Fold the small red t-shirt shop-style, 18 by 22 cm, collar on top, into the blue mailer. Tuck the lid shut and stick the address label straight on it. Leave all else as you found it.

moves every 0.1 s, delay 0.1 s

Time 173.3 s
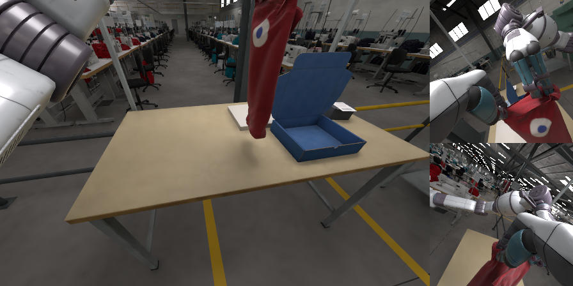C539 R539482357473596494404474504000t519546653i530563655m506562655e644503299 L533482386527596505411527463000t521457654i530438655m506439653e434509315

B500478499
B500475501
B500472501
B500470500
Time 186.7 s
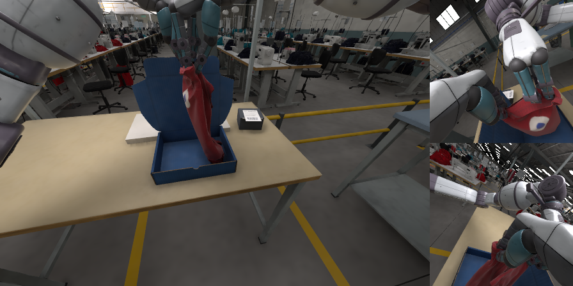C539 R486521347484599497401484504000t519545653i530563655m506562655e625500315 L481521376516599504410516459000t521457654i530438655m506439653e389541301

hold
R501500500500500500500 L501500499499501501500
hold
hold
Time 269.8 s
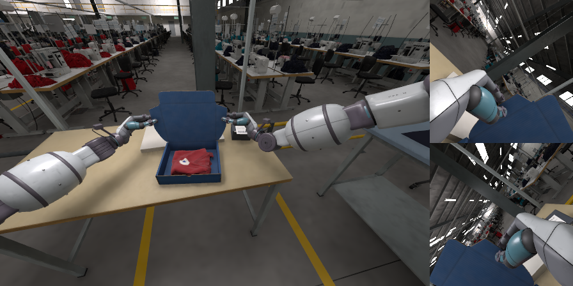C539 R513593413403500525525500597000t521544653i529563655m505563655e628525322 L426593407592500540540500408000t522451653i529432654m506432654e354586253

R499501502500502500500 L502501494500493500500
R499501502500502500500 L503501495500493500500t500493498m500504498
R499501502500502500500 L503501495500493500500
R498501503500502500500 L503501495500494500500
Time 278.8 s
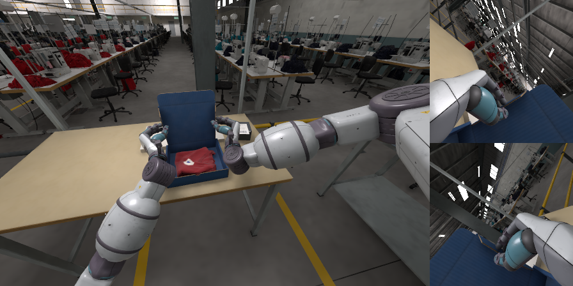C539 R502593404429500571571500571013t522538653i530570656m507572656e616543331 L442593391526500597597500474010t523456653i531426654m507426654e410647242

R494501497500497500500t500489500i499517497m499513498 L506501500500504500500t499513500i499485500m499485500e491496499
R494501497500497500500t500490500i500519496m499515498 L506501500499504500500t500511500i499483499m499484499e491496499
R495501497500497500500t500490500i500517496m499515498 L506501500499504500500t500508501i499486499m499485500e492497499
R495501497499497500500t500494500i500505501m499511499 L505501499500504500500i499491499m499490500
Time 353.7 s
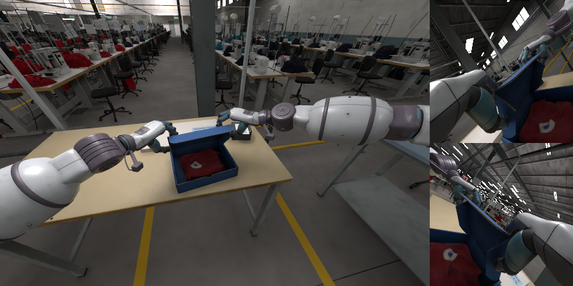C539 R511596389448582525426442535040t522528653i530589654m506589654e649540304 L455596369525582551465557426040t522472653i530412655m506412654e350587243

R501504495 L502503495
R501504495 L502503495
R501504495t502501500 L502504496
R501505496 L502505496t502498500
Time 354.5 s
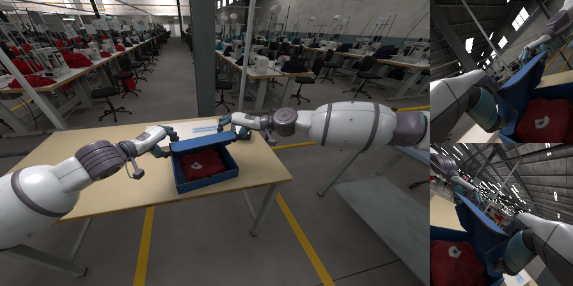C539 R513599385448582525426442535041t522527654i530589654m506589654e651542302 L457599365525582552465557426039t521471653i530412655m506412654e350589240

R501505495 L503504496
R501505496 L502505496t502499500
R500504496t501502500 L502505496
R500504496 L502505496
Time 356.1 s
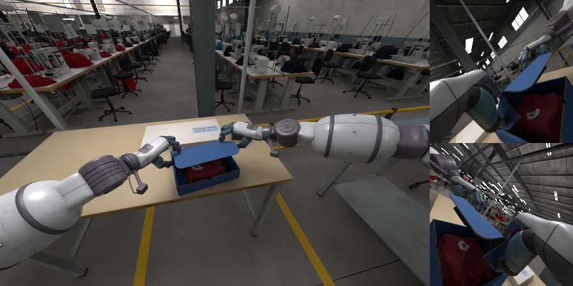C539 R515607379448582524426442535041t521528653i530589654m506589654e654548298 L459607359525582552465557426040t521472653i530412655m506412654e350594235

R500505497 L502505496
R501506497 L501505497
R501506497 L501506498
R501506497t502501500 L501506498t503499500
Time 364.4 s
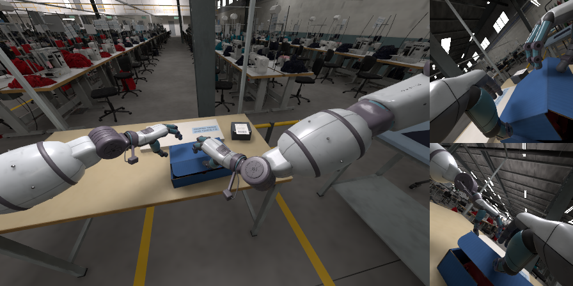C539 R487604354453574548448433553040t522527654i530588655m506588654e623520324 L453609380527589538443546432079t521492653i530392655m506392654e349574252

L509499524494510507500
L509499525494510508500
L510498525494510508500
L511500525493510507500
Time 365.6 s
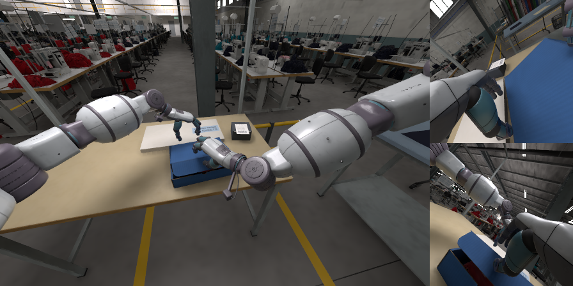C539 R487604354453574548448433553041t521527653i530588655m506588654e623520324 L467617411505600504410506457079t521492653i530392655m506392654e384565299

L511513516497506505500
L505514505
Rt500500501 L500513499
L500513497
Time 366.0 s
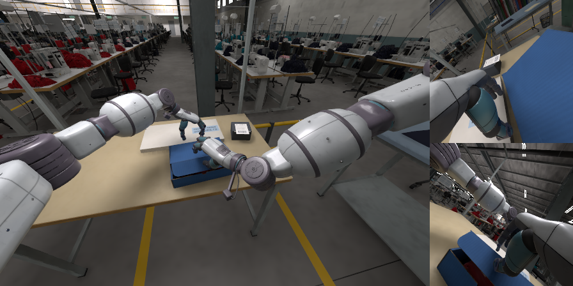C539 R487604354453574548448433553040t521528653i530588655m506588654e623520324 L470623416500600499407499464079t521492653i530392655m506392654e398564308

L502513498
L503514499
L503515499
L501513499
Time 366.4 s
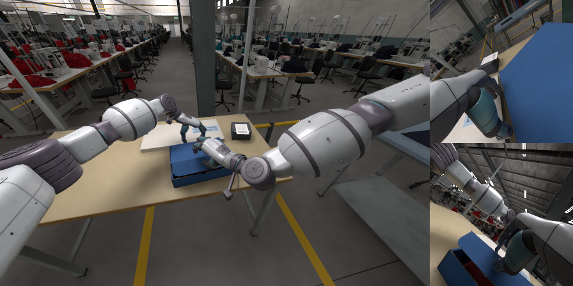C539 R487604354453574548448433553040t522528653i530588655m506588654e623520324 L471628416500600500407499463079t521492653i530392655m506392654e399567308

L501508499
hold
hold
hold
R500501501
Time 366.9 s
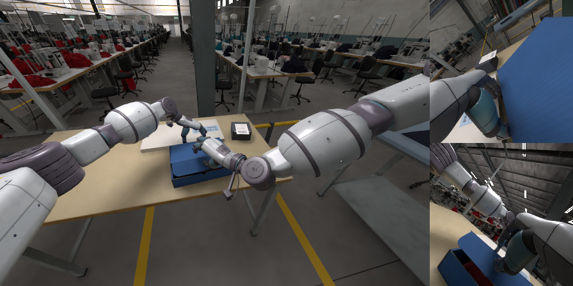C539 R487604354453574548448433553040t521528654i530588655m506588654e623520324 L472631415500600500407500463079t521492653i530392655m506392654e399569308

R500502502
R500503503
R499503504t500499500
R499503504
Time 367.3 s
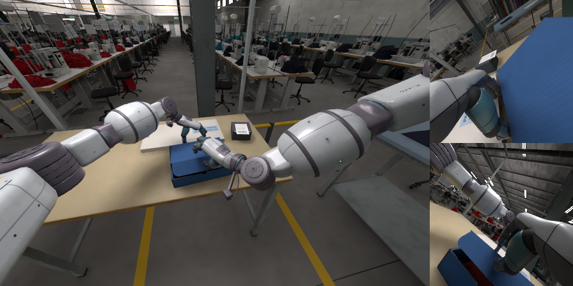C539 R487605355453574548448433553040t522528654i530588655m506588654e623520324 L472631415500600500407500463079t521492653i530392655m506392654e399569308

R499503504500499500500e501504500
R499504504t499500499e502506500 Li500499500
R499504505 Lt501501500
R499504504
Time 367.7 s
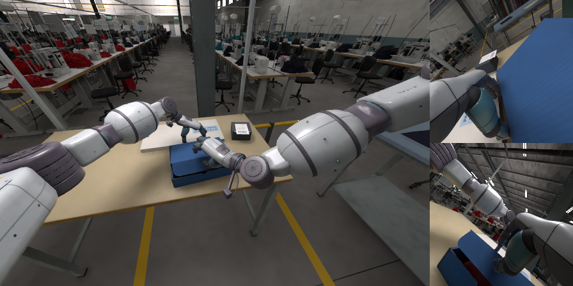C539 R487606356453574547448433553041t522527653i530588655m506588654e623521324 L472631416500600500407500463079t520492653i530392655m506392654e399569308

R499504504t498500500
R499505504t498501500 Lt502501500
R499505504 Li500499499
R499505504t497502500
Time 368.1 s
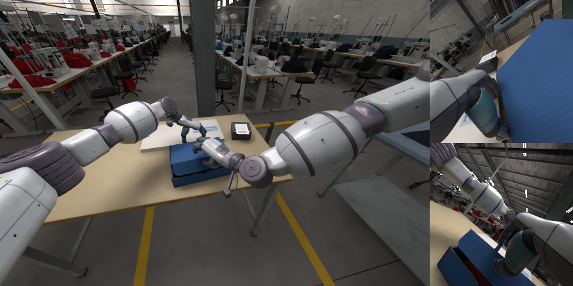C539 R487607357453575547448433553042t522526653i530588655m506588654e623522325 L472631416500600500407500463080t520492653i529392655m506392654e399569308

R499505505
R499505505t497503500 Lt503501500i501499500
R499504505
R499504505
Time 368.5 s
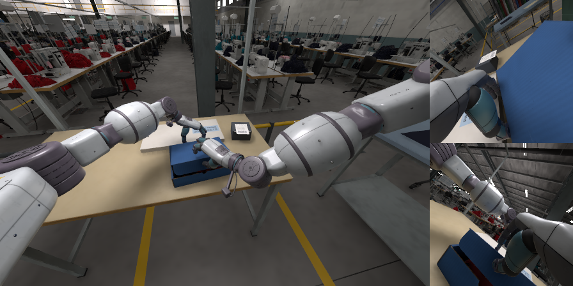C539 R486608358453575547447433553042t522526653i530588655m506588654e622522326 L472631416500600500407500463080t520492653i529392654m506392654e400569308

R499504505t497504500
R499505506
R499505506t497505500 Lt504501500i501499501
R499504506
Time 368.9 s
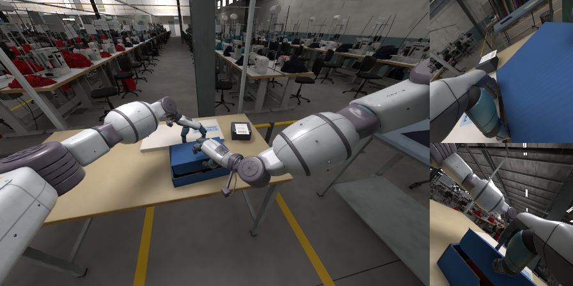C539 R486610359453575547447434553042t522525654i530588655m506588654e621523326 L472631416500600500407500463080t520492653i529392654m506392654e400569308

Rt496506499 Li502500501
Rt496507499 Li502500500
hold
Lt505501500
Rt496508498 Li502500500
hold
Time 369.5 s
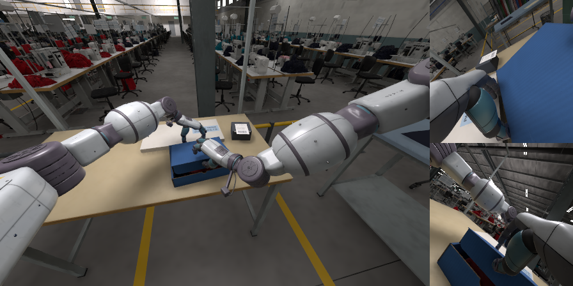C539 R486610360453575547447434553042t522526654i530588655m506588654e621523326 L472631416500600500407500463080t520492653i529391655m506392654e400569308

R499502503
R500504503 Li502501500
R500505503t496507499
R500505503t497506499 Lt506501501
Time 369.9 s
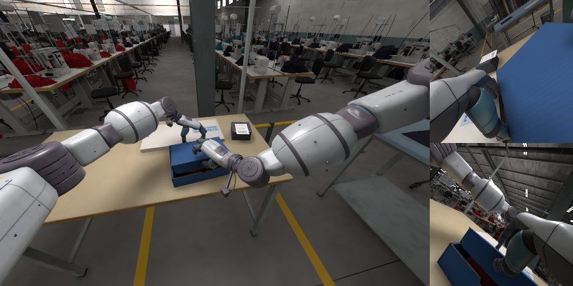C539 R486611359453575547447434553040t521528653i530588655m506588654e621523326 L471631416500600500407500463080t521492653i530392655m506392654e400569308

R499505503
R499506503t497504499
R499506503
R500506503t497503500 Lt504501500
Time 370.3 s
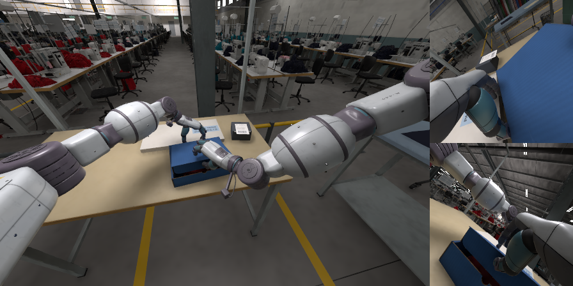C539 R486612359453575547447434553038t521530653i530588655m506588654e621525327 L471631416500600500407500463080t521493654i530392655m506392654e400569308

R500505503 Lt502497500i500503500m500501500
R500505502t497502500 Lt501493500i500505500m500502500
R500506502 Lt501493500i500505500
R500506501 Lt502495500i501504500
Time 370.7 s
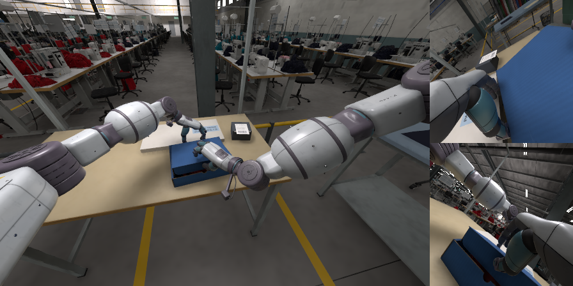C539 R486614359453575547448434553038t521529653i530588655m506588654e621526327 L472631416500600500407500463078t520491653i529393655m506393654e400569308

R500506501t497502500 Lt502498500i501502500
R499505501 Lt502500500i501501500m500499500
R499505501t497501500 Lt502501500i501500500
R500504502 Lt502502500
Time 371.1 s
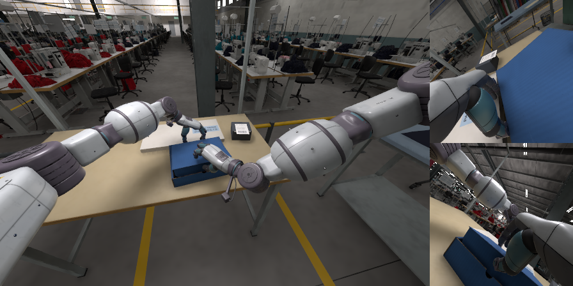C539 R486616358453575547448434553039t521529653i530588655m506588654e620527328 L472631416500600500407500463074t519488653i528394654m506394654e400569308

R500505502 Li501500500m500499500
R500505502 Lt502502500
R500505502 Li502499500
R500504502 Lt502502500
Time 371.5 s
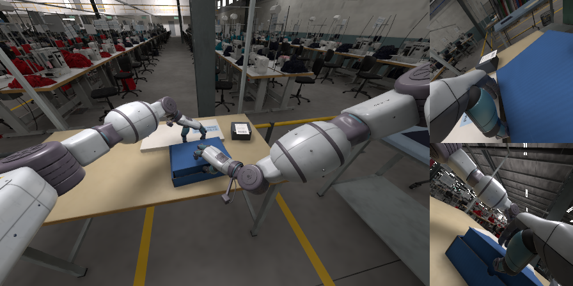C539 R487617358453575547448433553040t521528653i530588655m506588654e620528328 L472631416500600500407500463076t519489653i528393654m506393654e400569308

R500505501
R500505501t497502499
R500504502
Lt502502500
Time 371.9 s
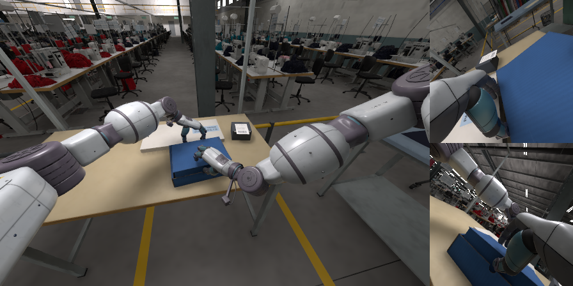C539 R487619358453575547448433553040t521528653i530588655m506588654e620529328 L472631416500600500407500463076t519489653i529393654m506393654e400569308

hold
Rt497502500
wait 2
R500501502500500499500
R500500501498500497500t497502500e499494500 Lt502502500
R500500500496500496500
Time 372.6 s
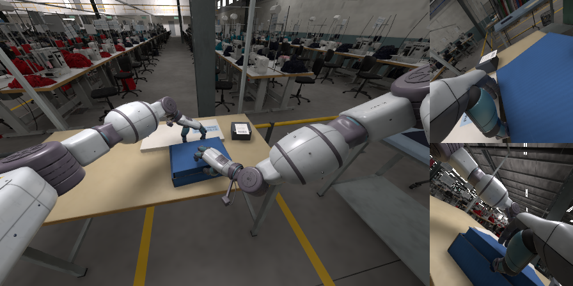C539 R487619358453575547447434553040t522528653i530588655m506588654e619529328 L472631416500600500407500463076t519489653i529393654m506393654e399569308

R500500500495500495500
R500499500495500495500
R500499499495500495500
R501499498495499495500t498501499
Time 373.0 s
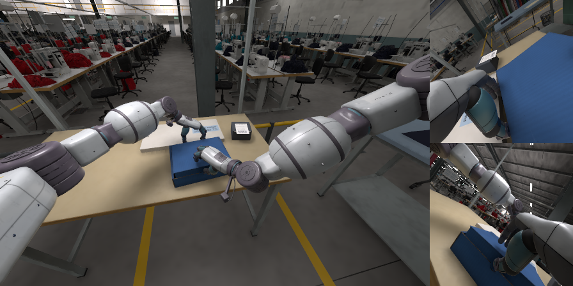C539 R487619357458581542443441558040t520528653i530588655m506588654e618523328 L472631415500600500407500463077t520490653i529392654m506393654e399569308

R501500498495499495500
R500501498496500496500 Lt501501500m500499500
R500503499t502499500
R500505499 Lt500501500
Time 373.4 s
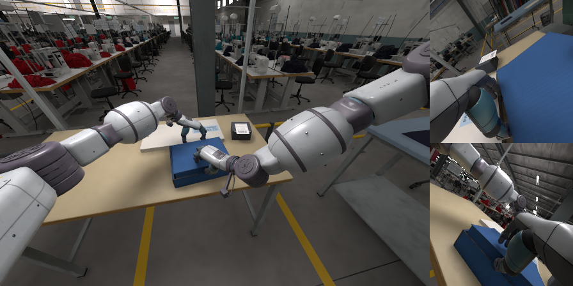C539 R488619356463586536439449561039t519529653i530588655m506588654e615517329 L472631415500600500407500463078t521491653i530392654m506392654e399569308

R501506500500500499500 Li500500501
R501506500 L500500500
R500506500
R500507499
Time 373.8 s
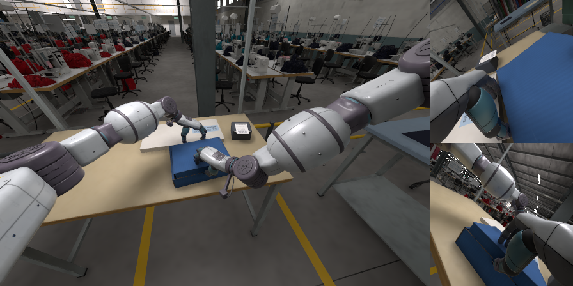C539 R488621356465586536439450561040t521528653i530588655m506588654e614517329 L472631415500600500407500463080t521492653i530392655m506392654e399569307

R500507499
R500507500e501510501
R499507500e502510501 Li500500499
R500507500e499506502
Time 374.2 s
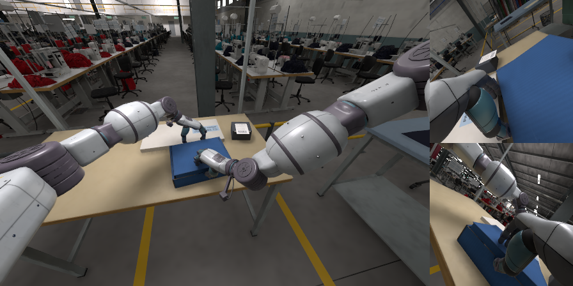C539 R488624356465586536439450561040t521528653i530588655m506589654e614520330 L472631415500600500407500463080t521492653i530392655m506392654e399569308

R500507500
R500506500
R500508499
R500507499
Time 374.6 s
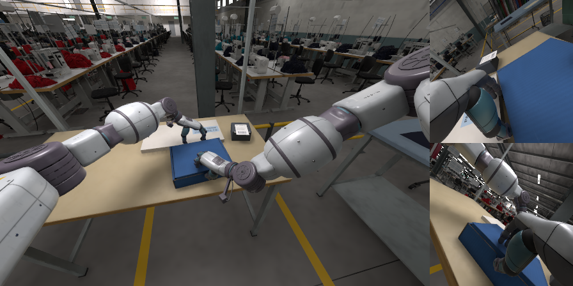C539 R488628356465586536439450561040t521528653i530588655m506589654e613524331 L472633416500600500407500463080t521492653i530392654m506392654e400570308

R500507499
R500508499
R500507500m500498500
R500506500
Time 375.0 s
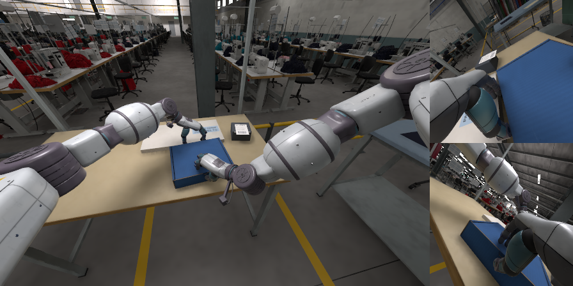C539 R488630356465586536439449561041t521528653i530588655m506590655e613526332 L472633416500600500407500463080t521492653i530392654m506392654e400570308

R500508500
R500508500m501497500
R500501501500500500500m501496500
R499500501499500499500 Li500500501
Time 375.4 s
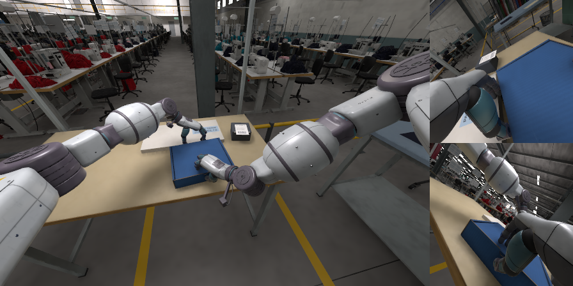C539 R488631356464586537439448560041t521528653i530589655m505591654e613527332 L472632416500600500407500463080t521492653i530392654m506392654e400570308

Rm500495500
hold
Li500501500
hold
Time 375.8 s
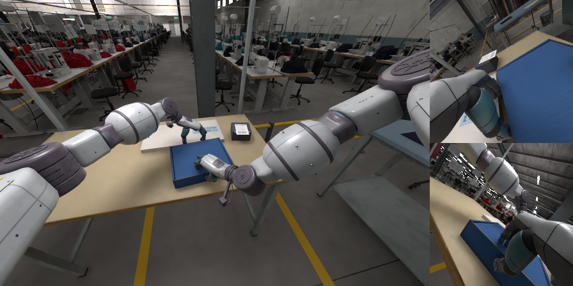C539 R488631356465586537439449560040t521528653i530588655m506588655e613526332 L472632416500600500407500463080t521492653i530391655m506392654e400570308

hold
R501495500t501499501i500498500 L500494501t500499500i500499500m500501500
R501487499t501503501i500495500m500498500 L500487501t500495500i500502500m500504500
R501481499499500500500t501504501m500500499 L500483501t500492500i500506500m500508500
R502481498t500504499i500497499m500498499 L500484500t500490500i500509500m500510500
